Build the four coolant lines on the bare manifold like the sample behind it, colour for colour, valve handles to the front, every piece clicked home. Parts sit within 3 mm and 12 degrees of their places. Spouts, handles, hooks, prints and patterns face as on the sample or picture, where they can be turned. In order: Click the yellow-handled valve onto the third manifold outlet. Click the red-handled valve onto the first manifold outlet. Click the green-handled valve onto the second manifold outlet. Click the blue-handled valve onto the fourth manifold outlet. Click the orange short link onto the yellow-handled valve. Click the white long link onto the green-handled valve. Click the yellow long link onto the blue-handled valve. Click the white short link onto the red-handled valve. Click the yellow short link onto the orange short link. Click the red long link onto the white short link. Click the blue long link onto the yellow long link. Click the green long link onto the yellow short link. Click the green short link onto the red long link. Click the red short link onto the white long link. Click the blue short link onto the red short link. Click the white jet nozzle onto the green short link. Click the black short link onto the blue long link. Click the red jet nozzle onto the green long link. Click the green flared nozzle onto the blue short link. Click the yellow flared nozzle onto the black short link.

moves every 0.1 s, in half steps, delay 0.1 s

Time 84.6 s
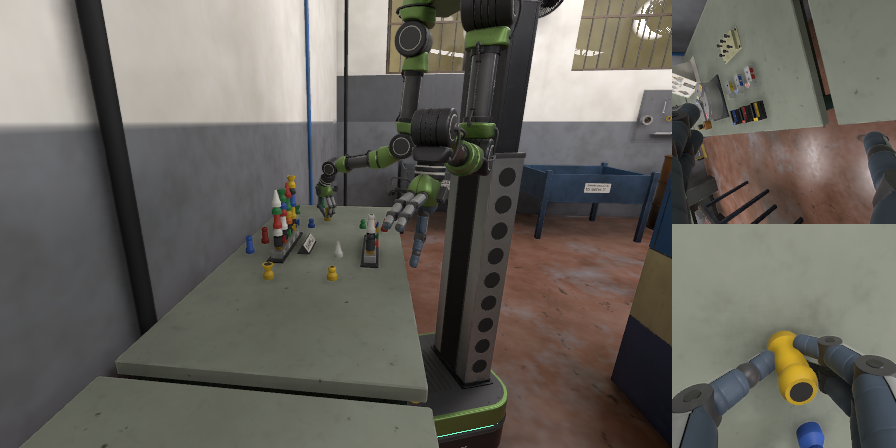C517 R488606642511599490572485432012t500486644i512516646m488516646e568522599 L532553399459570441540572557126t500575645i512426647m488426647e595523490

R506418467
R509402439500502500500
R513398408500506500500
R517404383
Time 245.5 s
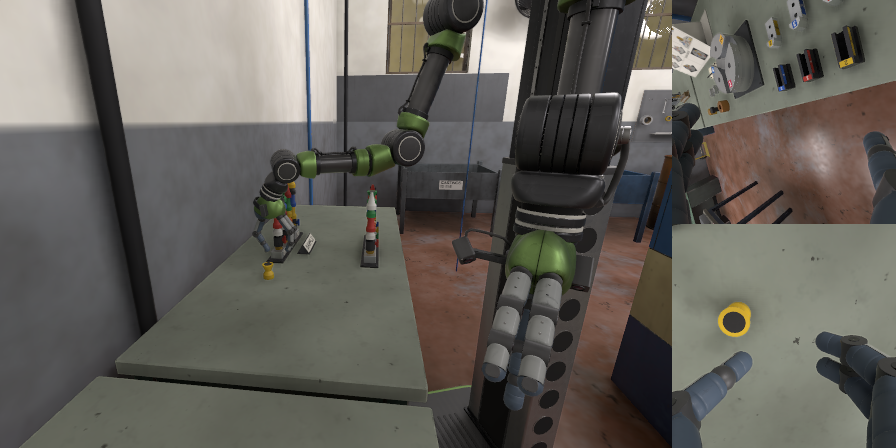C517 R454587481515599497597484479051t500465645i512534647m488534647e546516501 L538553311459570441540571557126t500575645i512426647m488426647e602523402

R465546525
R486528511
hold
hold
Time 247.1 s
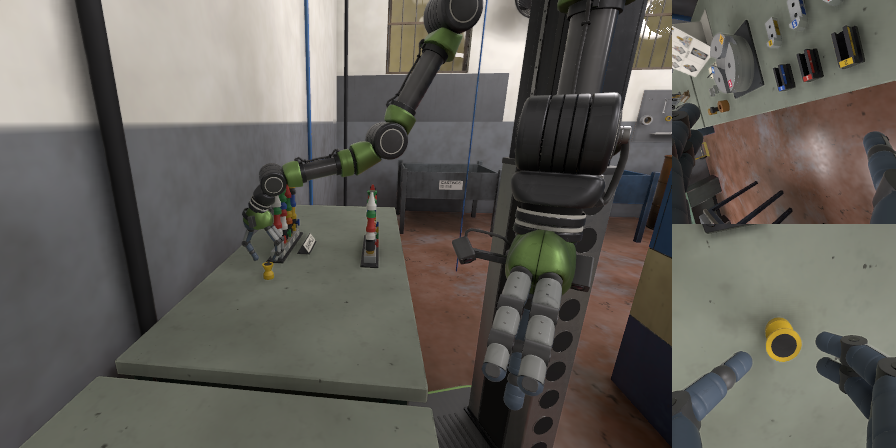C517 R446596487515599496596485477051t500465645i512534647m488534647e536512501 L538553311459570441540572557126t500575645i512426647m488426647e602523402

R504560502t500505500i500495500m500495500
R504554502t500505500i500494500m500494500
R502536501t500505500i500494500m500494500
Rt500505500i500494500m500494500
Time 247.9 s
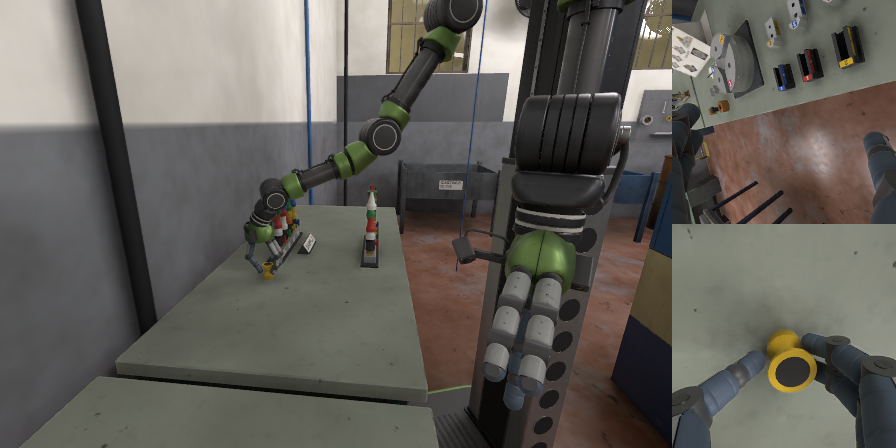C517 R446606487514599497596485477027t500477645i512521647m488521647e531509500 L538553311459570441540572557126t500575645i512426647m488426647e602523402

Rt500505500i500494500m500494500
Rt500505500i500494500m500494500
Rt500505500i500494499m500494499
Rt500501500i500498499m500498499
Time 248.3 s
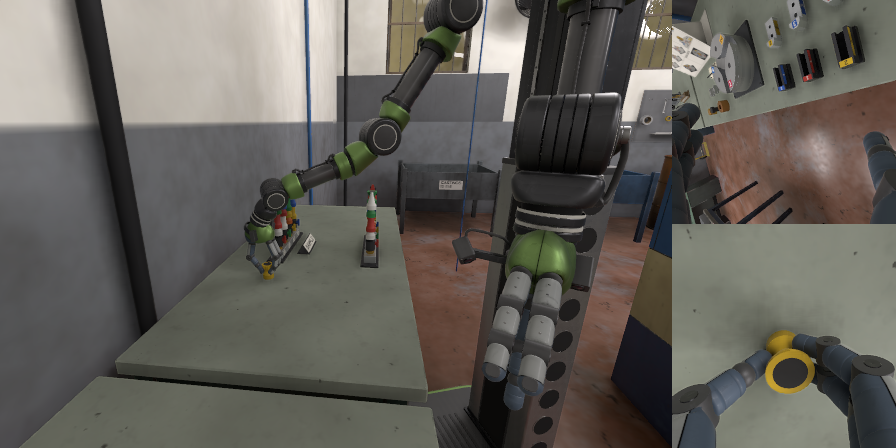C517 R446606487514599497596485477015t500482646i512515647m488515647e531509500 L538553311459570441540572557126t500575645i512426647m488426647e602523402

Rt500510496i500492497m500492497
Rt500519491i500485493m500485493
R502500501t500525487i500480491m500480491
Rt500523488
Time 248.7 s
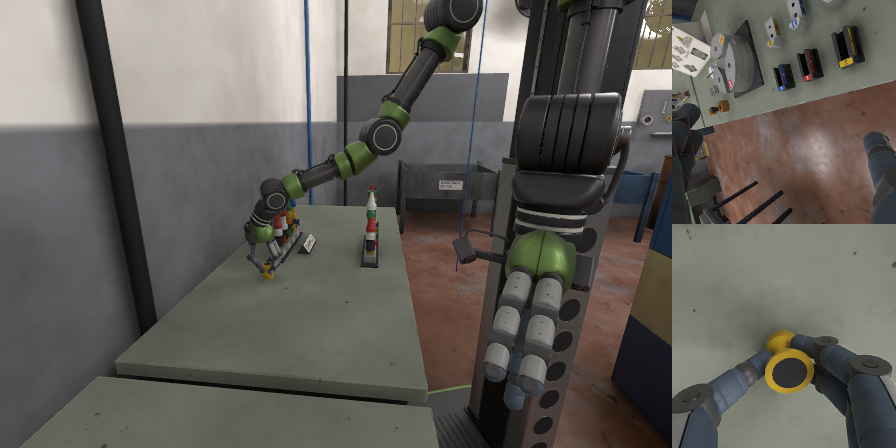C517 R446606487514599497596485477012t500484645i512514647m488514647e531509500 L538553311459570441540572557126t500575645i512426647m488426647e602523402

Ri500480491m500480491
hold
hold
R504484502
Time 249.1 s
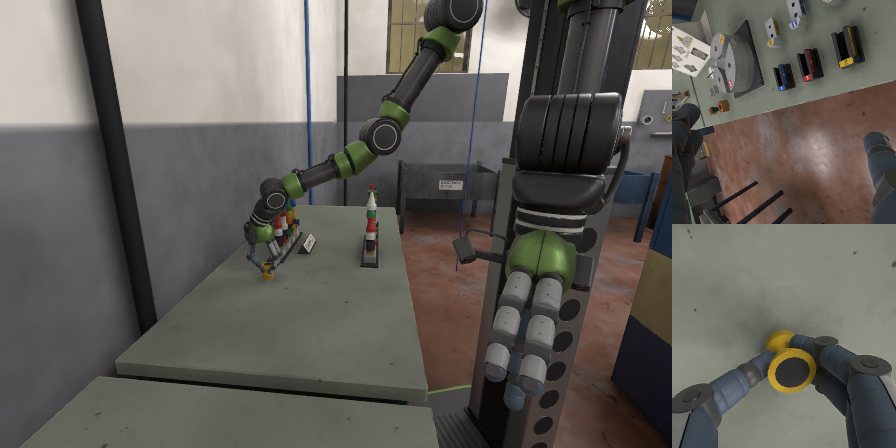C517 R446606487514599497596485477010t500487644i512513647m488514647e531509500 L538553311459570441540572557126t500575645i512426647m488426647e602523402

R506466505500502500500
R522438518500506500500
R541418534500510500500
R568408555500516500500
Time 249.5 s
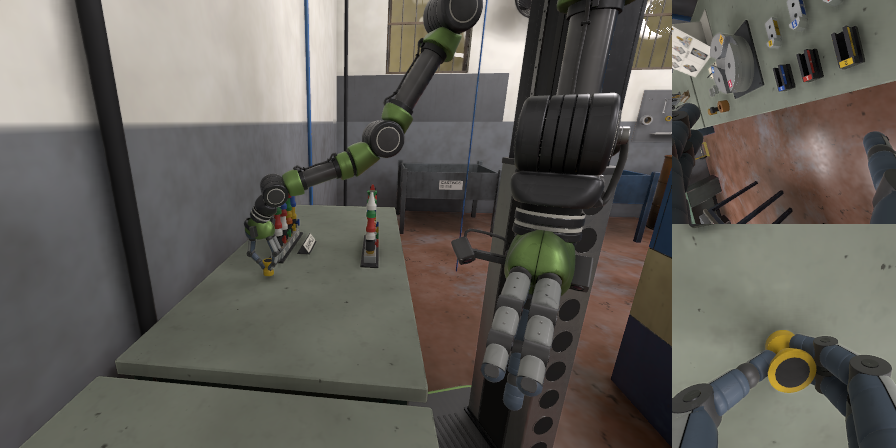C517 R447602488514599497596485476010t500486644i512513647m488513647e535511501 L538554311459570441540571557126t500575645i512426647m488426647e602523402

R587408572500520500500
R600414585498524499500
R604420591499526497500
R604424596499528497500
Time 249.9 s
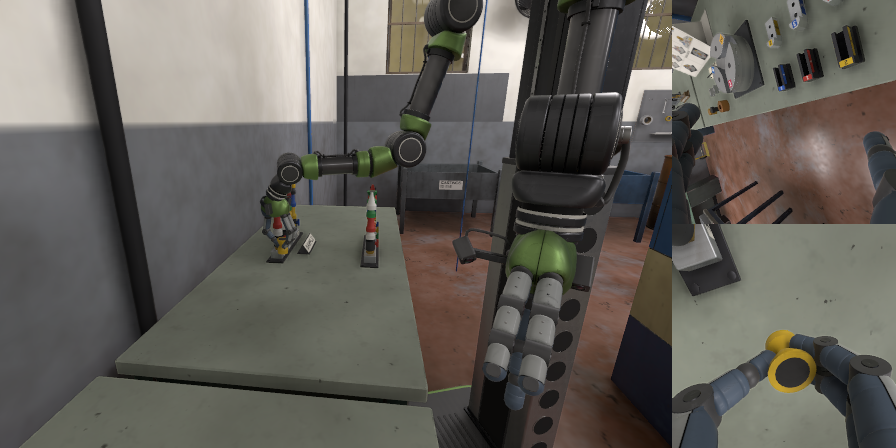C517 R459587498513599495593486467010t500486644i512513647m488513647e553519506 L539553311459570441540572557126t500575645i512426647m488426647e602523403

R603426598501528498500
R603430602501528498500
R604432605501530498500
R603432607499532497500
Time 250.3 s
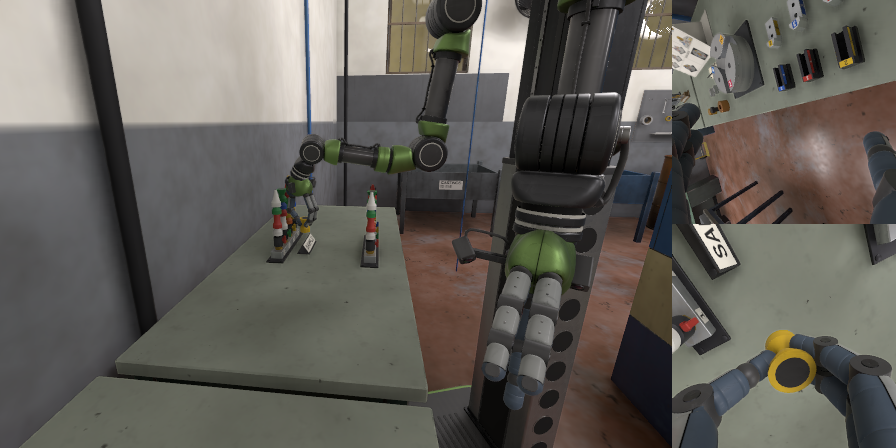C517 R475575513513599493587485453010t500486644i512513647m488513647e570522510 L538553311459570441540572557126t500575645i512426647m488426647e602523402

R602434608499532497500
R599436609499532497500
R599438609501532498500
R599438609502534496500
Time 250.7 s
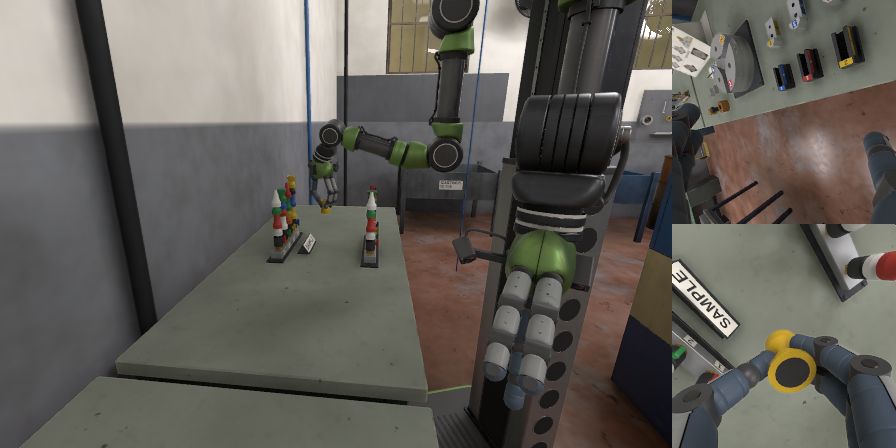C517 R491564531512599490577484438010t500486644i512513647m488513647e581522509 L538553311459570441540572557126t500575645i512426647m488426647e602523402

R601438610502534496500
R604440609501536498500
R607442607499536497500
R613444600499536497500
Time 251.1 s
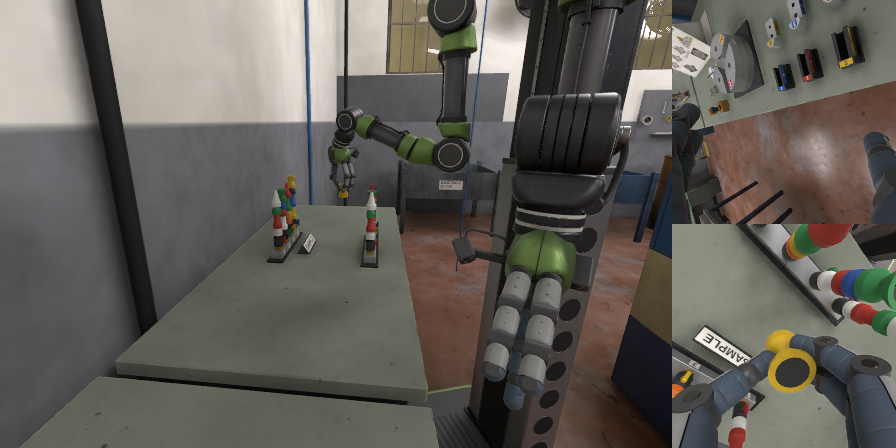C517 R507554549510599487564484425010t500486644i512513647m488513647e586522506 L538553311459570441540572557126t500575645i512426647m488426647e602523402

R615450595499534497500
R608464582501530498500
R595482569501526498500
R570502547501518498500
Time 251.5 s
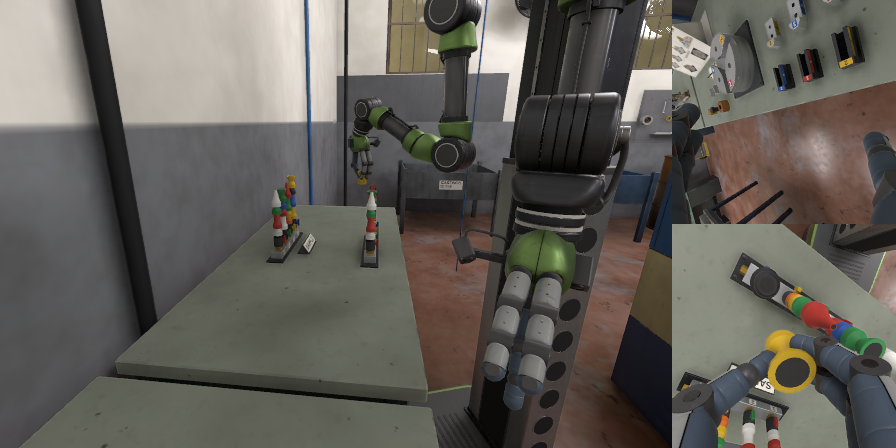C517 R525546564508598485548483414010t500486644i512513647m488513647e586522503 L538553311459570441540572557126t500575645i512426647m488426647e602523402

R544518529501512498500
R522520514
hold
hold
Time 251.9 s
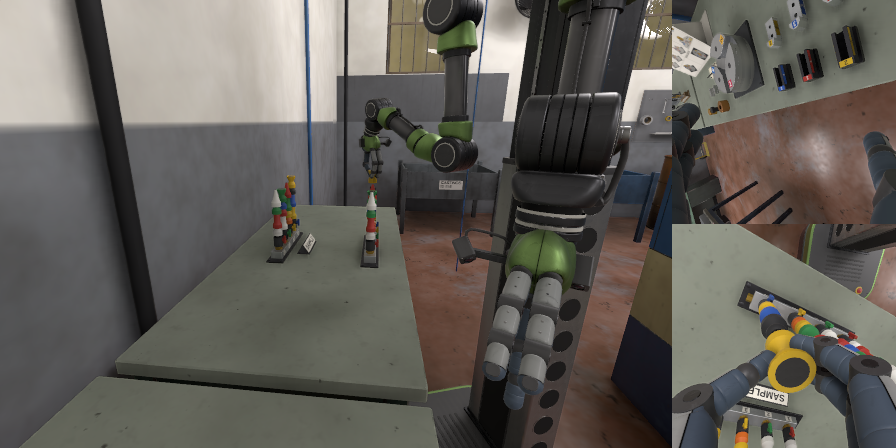C517 R534548570507598484540483410010t500486644i512513647m488513647e586522500 L538553311459570441540572557126t500575645i512426647m488426647e602523402

hold
hold
R501508503
R501516503497500501500
R501524503
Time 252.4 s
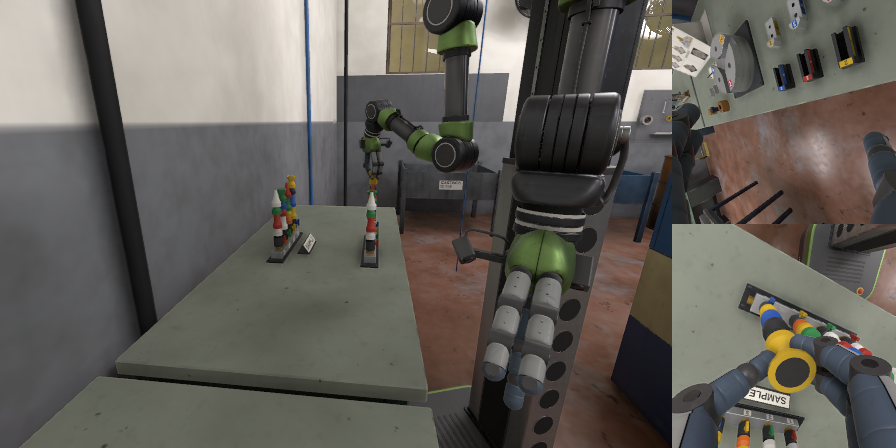C517 R534548570508598484540483410010t500486644i512513647m488513647e586522500 L538553311459570441540572557126t500575645i512426647m488426647e602523402

R502530501
R502534501
R500534500
R500536500t500519491i500481492m500482492
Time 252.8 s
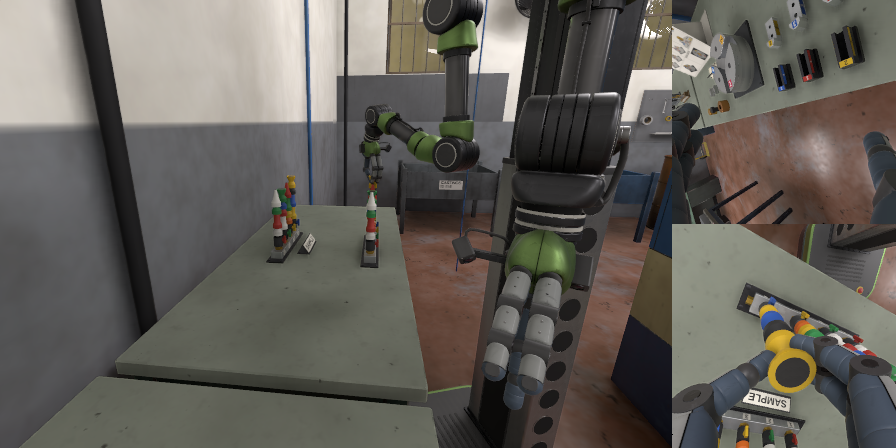C517 R534553571507598484540482410010t500487644i512513647m488513647e586521499 L538553311459570441540572557126t500575645i512426647m488426647e602522402

R500538500t500515493i500485493m500484493
R501534503t500512496i500487495m500487495
R501532503t500507498i500489496m500490496
R500522500t500503500i500492498m500493498
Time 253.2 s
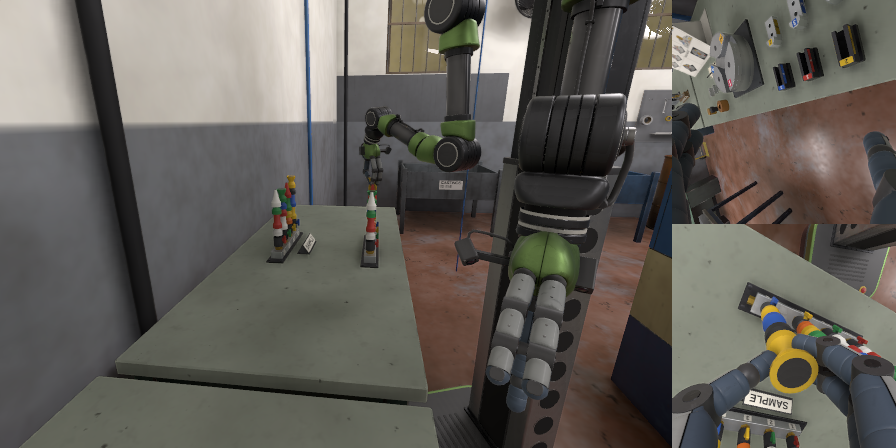C517 R534554571507599484540483410010t500487643i512515647m488515647e586521499 L539554310459570441540571557126t500575645i512426647m488426647e602522402

R500512500t500501501i500493499m500494499
R500504500
R500498500
R503498499
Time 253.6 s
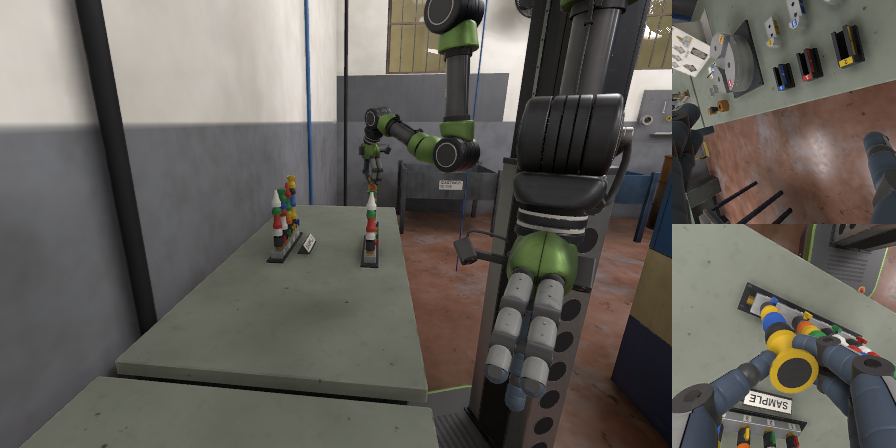C517 R533554571507598483540482410011t500487644i512515647m488515647e586522500 L539554311459570441540572557126t500575645i512426647m488426647e602523402

R503498499
Rt500503499i500495498
hold
hold
R503500499
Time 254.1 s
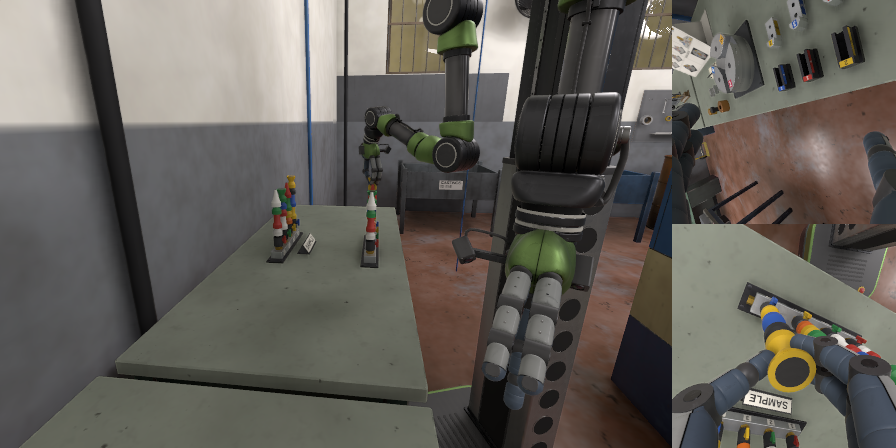C517 R533554571507598483540482410011t500486644i512514647m488514647e586522499 L538553311459570441540572557126t500575645i512426647m488426647e602523402

R504500497
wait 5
R503500499
hold
hold
Rt500502499i500498499m500498499
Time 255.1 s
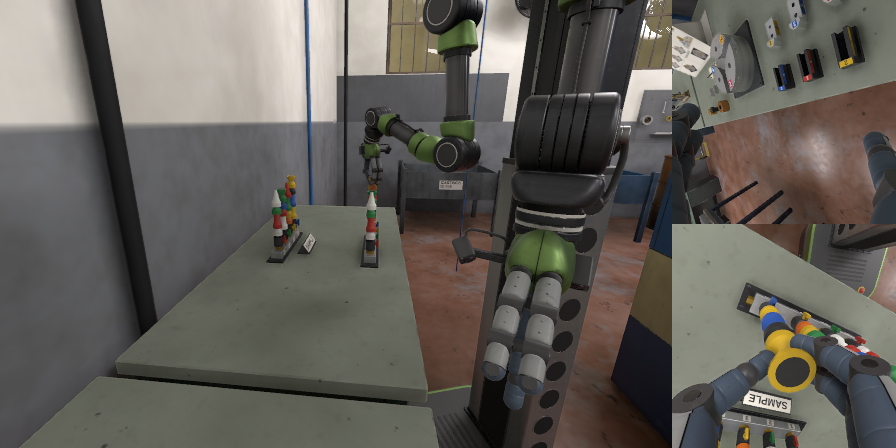C517 R534554571507598484540482410011t500486644i512514647m488514647e587521499 L538553311459570441540572557126t500575645i512426647m488426647e602523402

Rt500499500i500499500m500499500
R501502498t500498500i500502500m500502500
Rt500497500i500503500m500503500
Rt500496501i500504500m500504500
R502500501t500491501i500510500m500510500
Rt500480501i500519499m500518499
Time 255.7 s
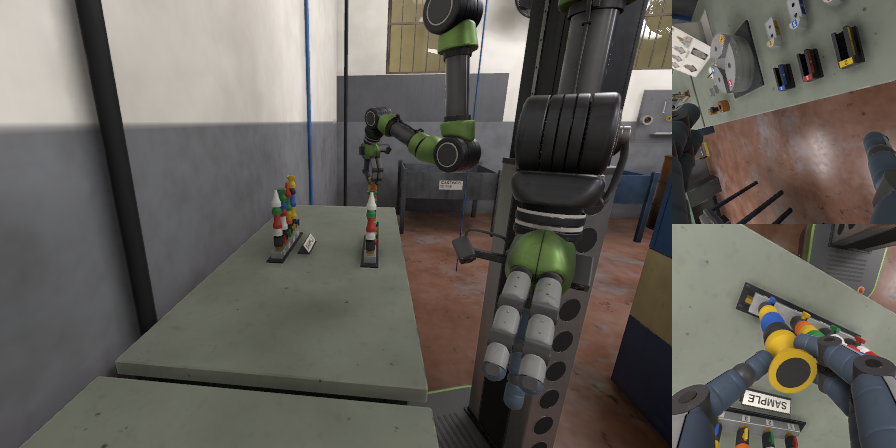C517 R534554570507598483540482410018t500482644i512517647m488517647e587521499 L538553311459570441540572557126t500575645i512426647m488426647e602523402

Rt500474500i500523499m500523499
Rt500482500
Rt500492500m500510500
hold
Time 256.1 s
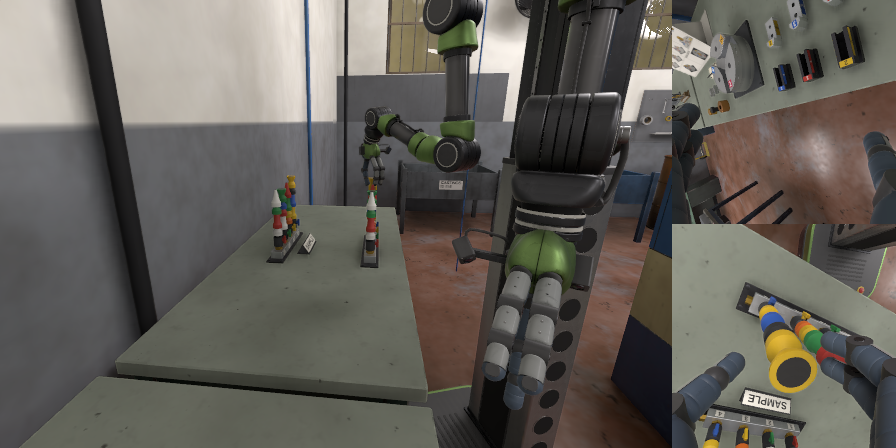C517 R534554570507598483540482410065t500458645i512540646m488540647e587521499 L538553311459570441540572557126t500575645i512426647m488426647e602523402

Ri500501500
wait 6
R502492501
R502476501
R499456497
R496436495
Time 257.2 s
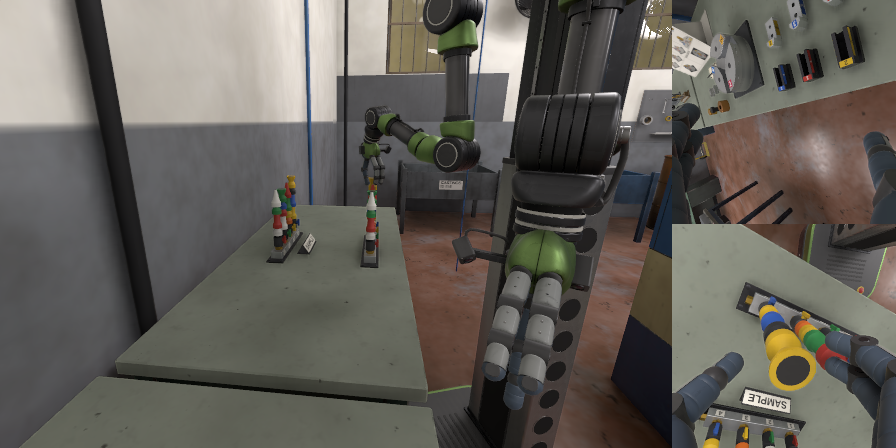C517 R534553570507598483540482410065t500458645i512541646m488541647e586522499 L538553311459570441540572557126t500575645i512426647m488426647e602523402

R480434483
R457448465
R433466443
R408476426
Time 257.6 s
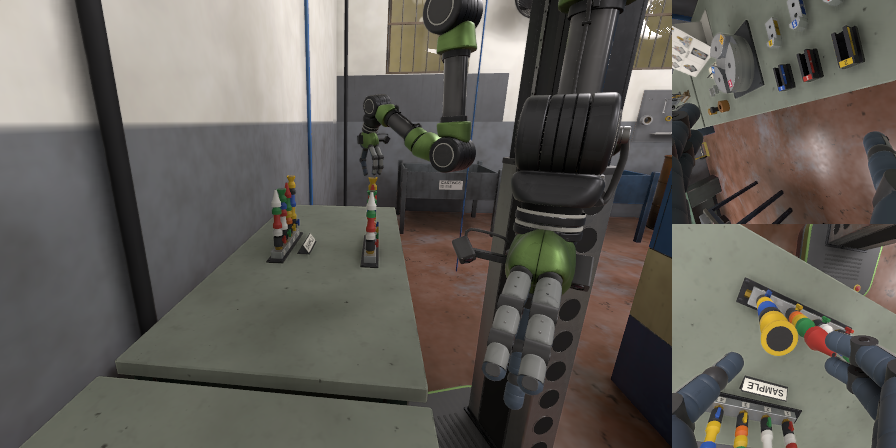C517 R531543568507598484540482410065t500458645i512541646m488541647e584522502 L538553311459570441540572557126t500575645i512426647m488426647e602523402

R394480414
R386480408
R386476408
R389472409
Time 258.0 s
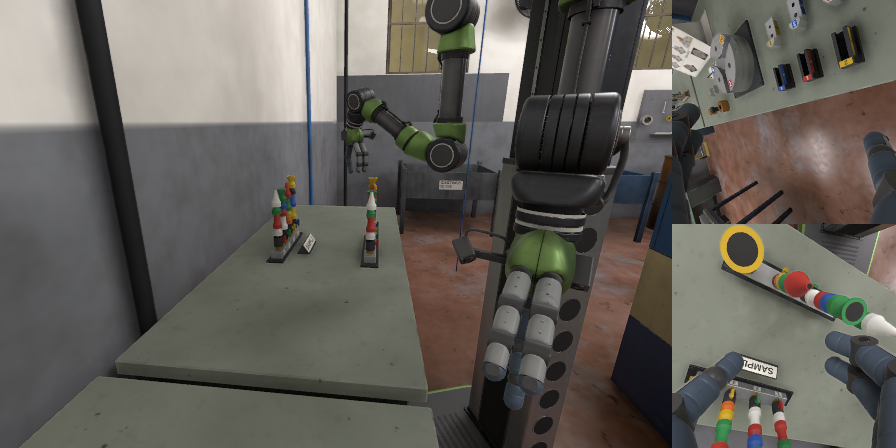C517 R514539555508598484540482410065t500458645i512541646m488541647e581522508 L538553311459570441540572557126t500575645i512426647m488426647e602523402

R401476418
R418484431
R442500450
R467518472
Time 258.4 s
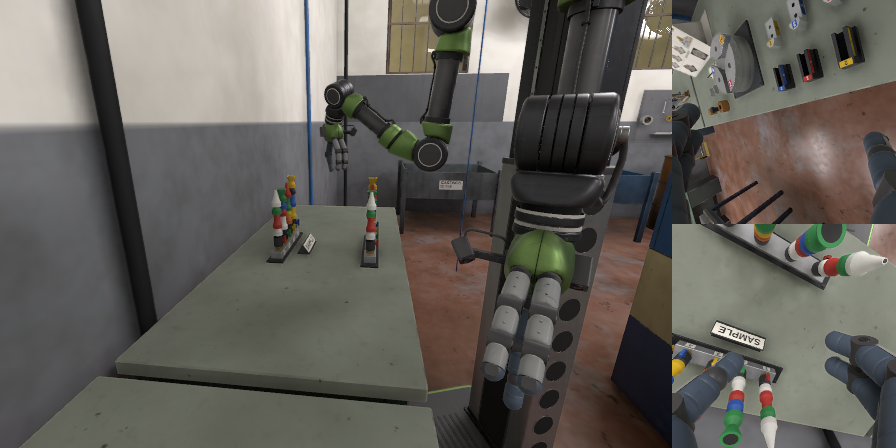C517 R497536541508598484540482410065t500458645i512541646m488541647e571522512 L538553311459570441540572557126t500575645i512426647m488426647e602523402

R485524486
hold
hold
R502502501
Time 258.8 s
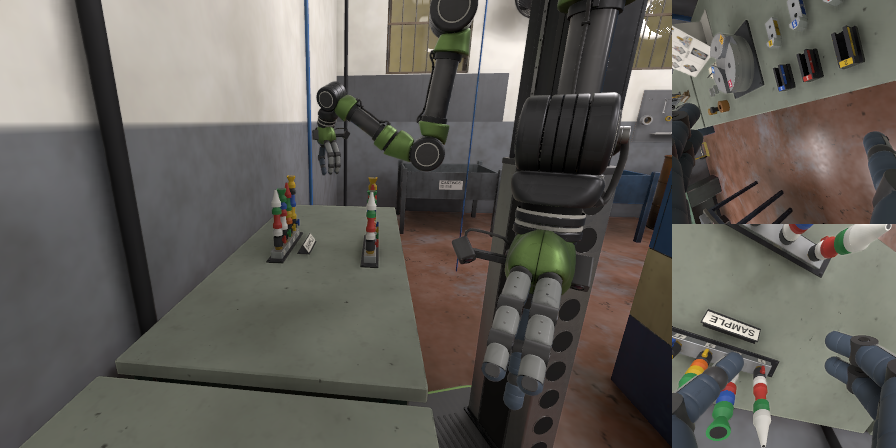C517 R492538537507598483540482410065t500458645i512541646m488541647e569522512 L538553311459570441540572557126t500575645i512426647m488426647e602523402

hold
hold
R513500509502504501500t500504500i500496500m500496500
R528500521502510501500t500505500i500495500m500495500
R550498539502518501500t500505500i500495500
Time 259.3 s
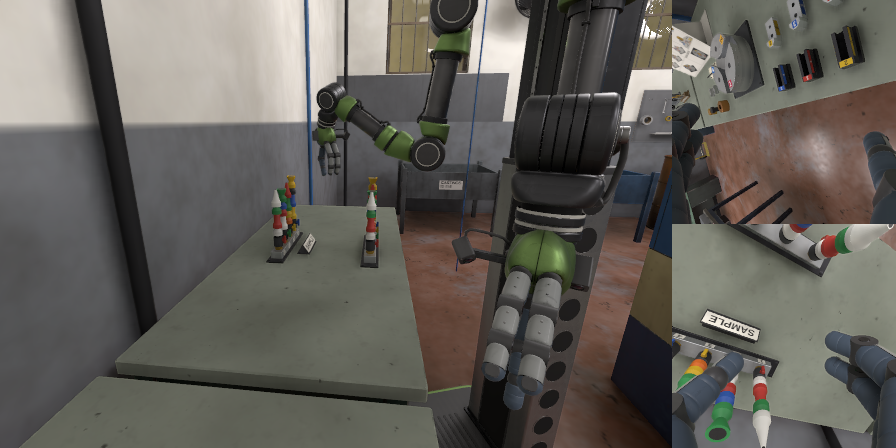C517 R493539537507598483540482410064t500459645i512540646m488540647e569522512 L538553311459570441540572557126t500575645i512426647m488426647e602523402

R569498553502524501500t500501500i500499500m500499500
R591498569502532501500t500507499i500495500m500494499
R603500580502536501500t500502500i500498500m500497500
R611500586503540499500t500507499i500495499m500495499
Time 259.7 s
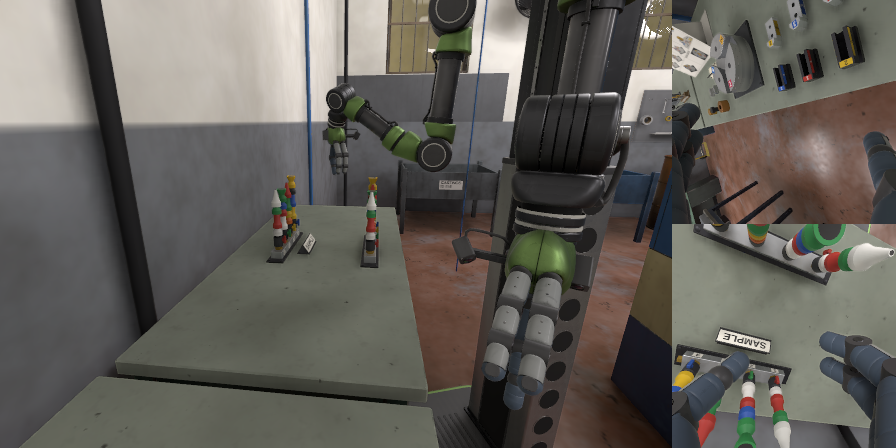C517 R502539545504599483529483406055t500464645i512536646m488536647e576523511 L538553311459570441540572557126t500575645i512426647m488426647e602523402

R614498588503540499500t500499500i500499500m500501500
R613494587503540499500m500501500
R607494582503538499500t500497501i500501501
R591502569503530499500
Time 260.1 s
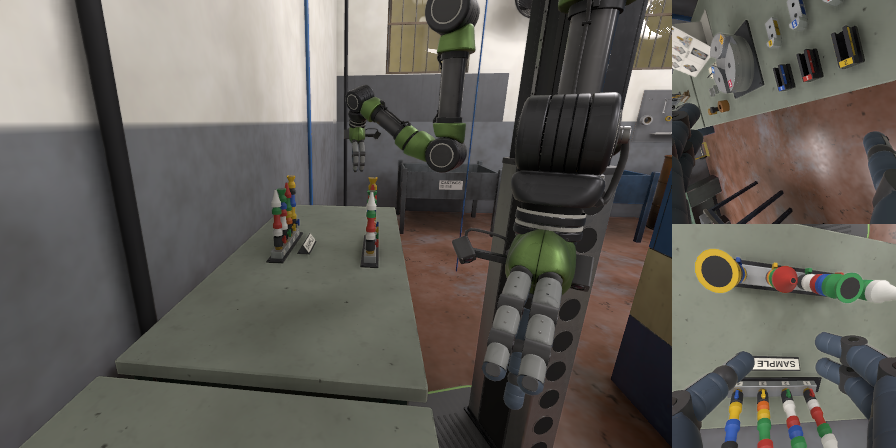C517 R520539559500599484507484402050t500466645i512533646m488533646e582522507 L538553311459570441540572557126t500575645i512426647m488426647e602523402

R573512555504524497500
R547522535
R528528521503508499500
R512522508
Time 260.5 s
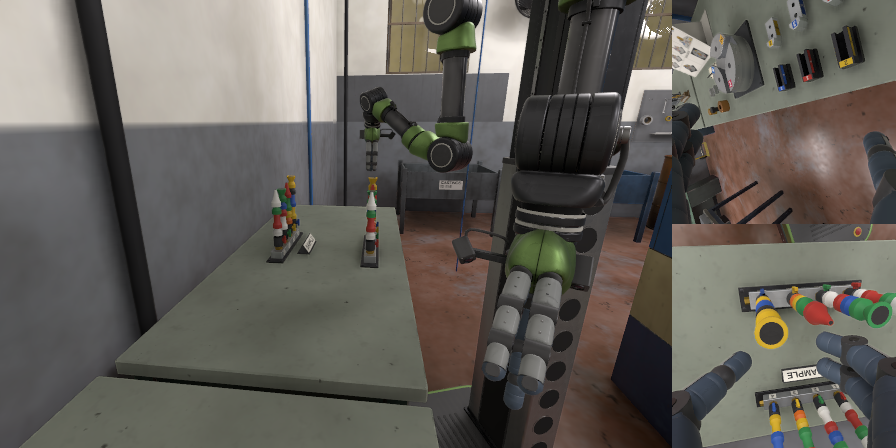C517 R533540569498599485491485402052t500465646i512534647m488534646e584522504 L538553311459570441540572557126t500575645i512426647m488426647e602523402

hold
R502504501
hold
hold
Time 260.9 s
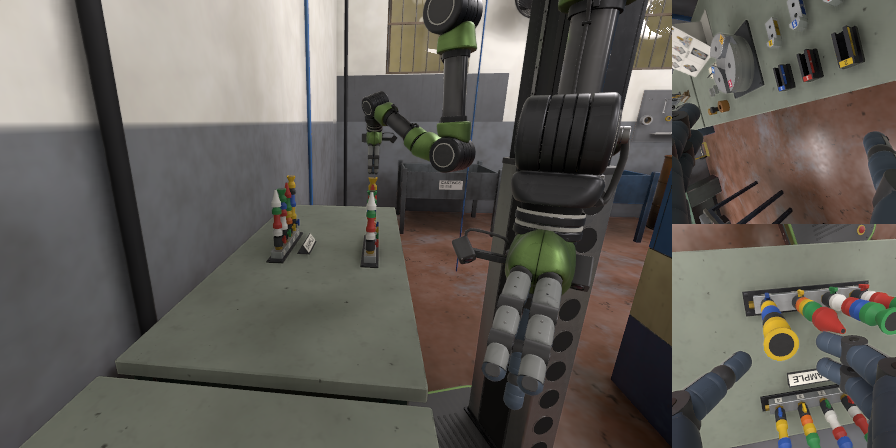C517 R534543570498599486490485402052t500465646i512534647m488534646e585522502 L538553311459570441540572557126t500575645i512426647m488426647e602523402

hold
R504524502t500505500i500495500m500495500
R505548503499500497500
R505560503t500505500i500495500
R504556502t500505500i500494500m500495500
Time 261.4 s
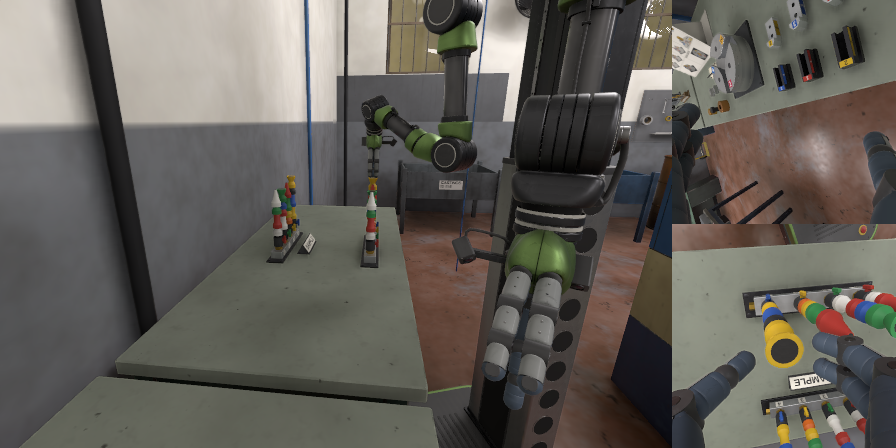C517 R534547570499599485490485402044t500469646i512530647m488530646e585522501 L538553311459570441540572557126t500575645i512426647m488426647e602523402

R502538501t500506500i500494500m500495500
R502520501t500506500i500494500m500495500
Rt500506500i500494500m500495500
Rt500506500i500494500m500495500
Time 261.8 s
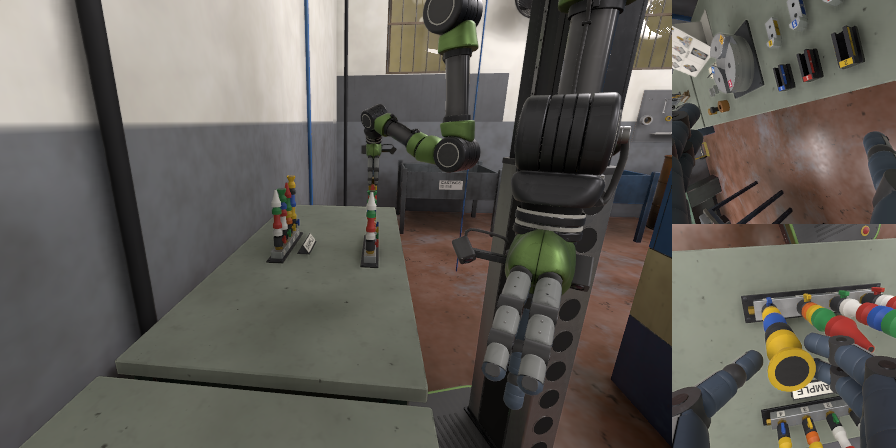C517 R534553570499599485490485402032t500475646i512524647m488525646e587522500 L538553311459570441540572557126t500575645i512426647m488426647e602523402

Rt500506500i500494500m500495500
Rt500506500i500494500m500495500
Rt500506500i500494500m500495500
Rt500506500i500494500m500495500
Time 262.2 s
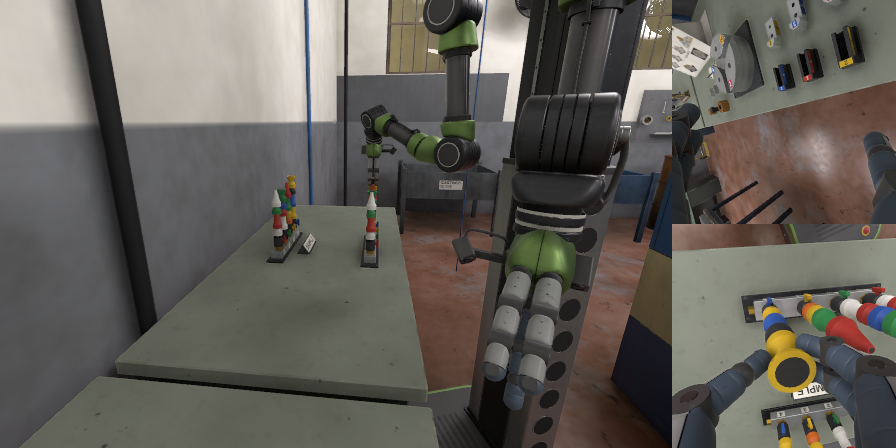C517 R534554570499599485490485402019t500482646i512517647m488519646e587522499 L538553311459570441540572557126t500575645i512426647m488426647e602523402

Rt500501499i500497499m500495500
Rt500502499m500499500
Rt500511495i500491496m500493497
Rt500521491i500485494m500487495
Rt500526487i500480491m500482492
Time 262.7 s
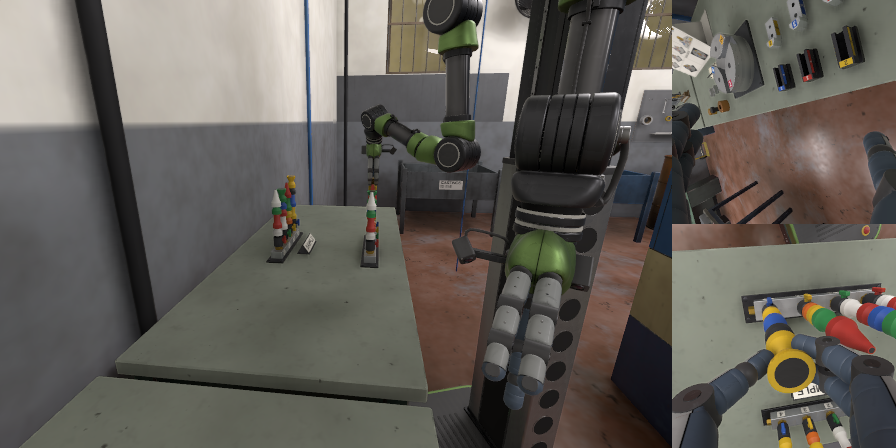C517 R534554570499599485490485402013t500485645i512514646m488516646e587522499 L538553311459570441540572557126t500575645i512426647m488426647e602523402

Rt500524488m500482492
Rt500523488i500480491
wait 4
R502496501
hold
hold
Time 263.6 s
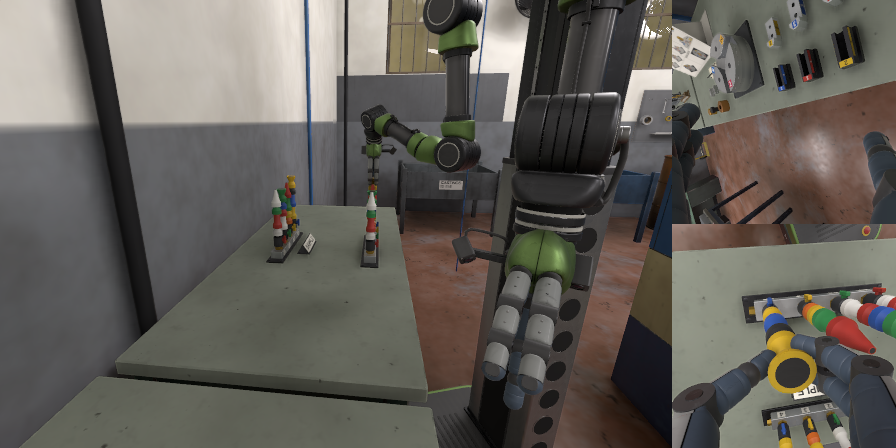C517 R534554570499599485490486402010t500487644i512514646m488515646e587522499 L538553311459570441540572557126t500575645i512426647m488426647e602523402

R502504501
R502514501
R503522504
R503528504
R503530504
hold
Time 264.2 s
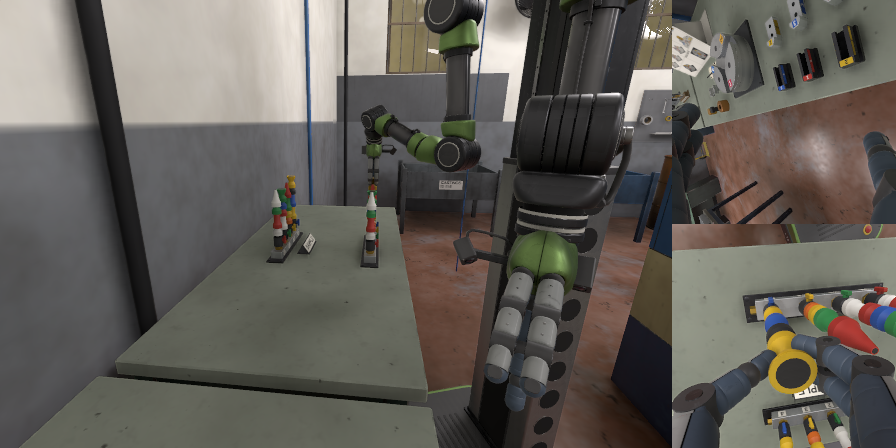C517 R534554571499599486490486402010t500487644i512515646m488516646e587521500 L539554310459570441540571557126t500575645i512426647m488426647e602522402

hold
hold
R500532500
R501534498
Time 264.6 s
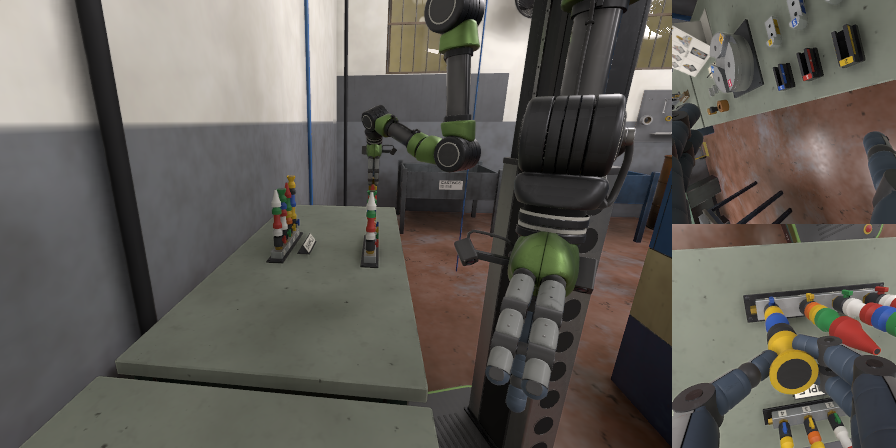C517 R534554571499599486490486402011t500488644i512515646m488516646e587522500 L539554310459570441540571557126t500575645i512426647m488426647e602522402

hold
hold
hold
R502526501
R502518501
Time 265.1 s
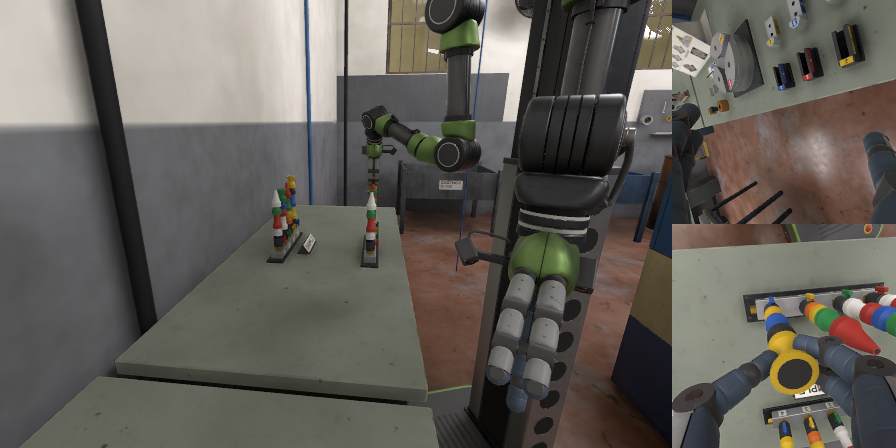C517 R534554571498599486490486402011t500488644i512516646m488517646e587522500 L539554310459570441540571557126t500575645i512426647m488426647e602523402

R500510500
R501502498500500500500
hold
R503502499
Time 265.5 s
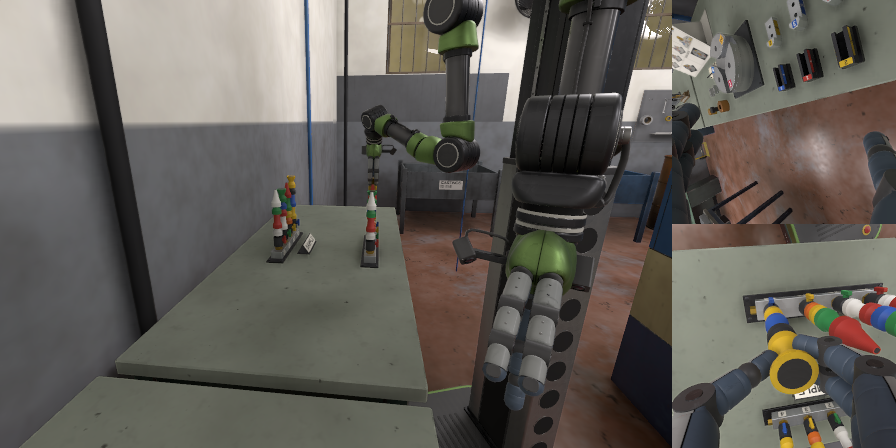C517 R534554571499599485490485402011t500488644i512515646m488516646e587522500 L538553311459570441540572557126t500575645i512426647m488426647e602523402

hold
hold
R502500501t500512495i500489497m500491497
Rt500501500i500499500m500500501
Rt500498500i500502500m500502500
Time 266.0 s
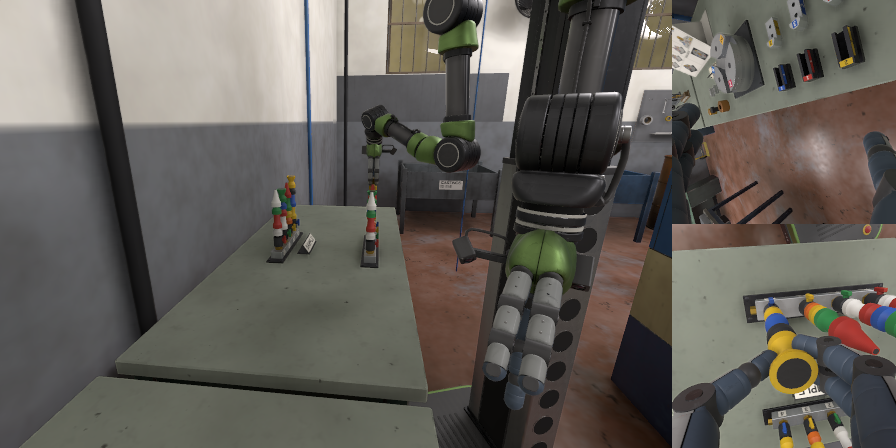C517 R535554571499599486490486402011t500487644i512515646m488516646e587522499 L538553311459570441540572557126t500575645i512426647m488426647e602523402

Rt500497500i500503500m500503500
Rt500497499i500504499m500503499
Rt500490501i500508500m500508500
Rt500481501i500518500m500518500
